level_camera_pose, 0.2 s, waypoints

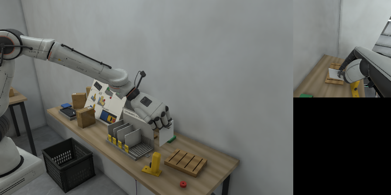R 74 449 849, 38 87 30, 66 -3 -75, 0, tips 21 56 176, 23 76 178, 9 64 89, -15 60 80, -31 60 72. Base. Camera 643, -1 35 94, 100 3 0
R518612462538587530566497425000t500500500i500500500m500500500r500500500l500500500 B500500500

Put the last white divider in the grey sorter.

R505611465538588529564497423000t501511496i502490497r501499501l501500500
